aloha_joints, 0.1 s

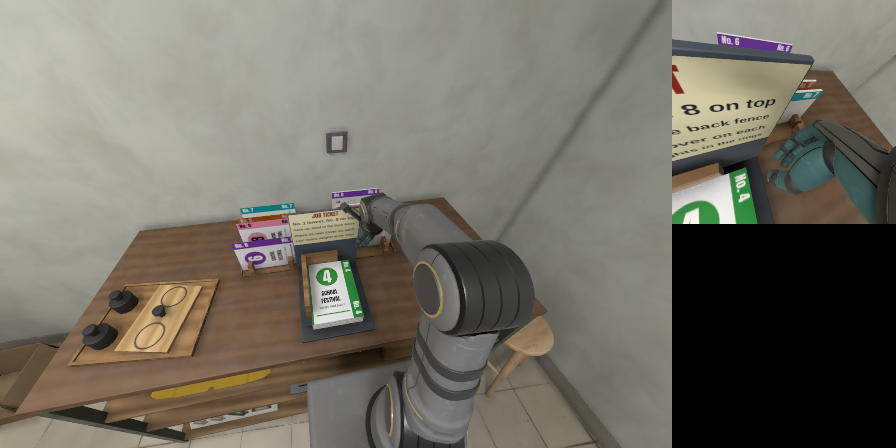R joints 16 8 14 111 -14 39 65, 494 -15 167, 2 40 -92, 59 -75 -31, 13, tips 13 27 104, 18 52 105, 4 52 105. Torso joints 576. Base. Camera 22 145 695, 73 -13 -67, -17 -99 0
[0.287, 0.142, 0.251, 1.944, -0.236, 0.682, 1.141, 0.16, 0.013, 0.027, 0.104, 0.018, 0.052, 0.105, 0.004, 0.052, 0.105, 0.576, 0.000, 0.000, 0.000]

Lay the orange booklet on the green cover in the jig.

[0.458, 0.220, 0.298, 1.866, -0.023, 0.490, 0.601, 0.16, 0.012, 0.027, 0.104, 0.018, 0.052, 0.105, 0.004, 0.052, 0.105, 0.576, 0.000, 0.000, 0.000]
